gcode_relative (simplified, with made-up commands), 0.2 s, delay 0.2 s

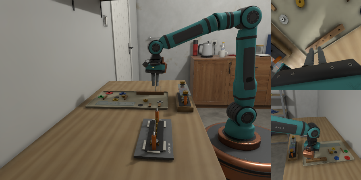R 625 -44 871, 0 0 -100, 76 -65 0, 14. Camera 871 1058 1160, -10 -96 -27, -99 12 -5

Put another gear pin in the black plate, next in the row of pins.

G91 G1 X0.7 Y0.2 Z-3.1
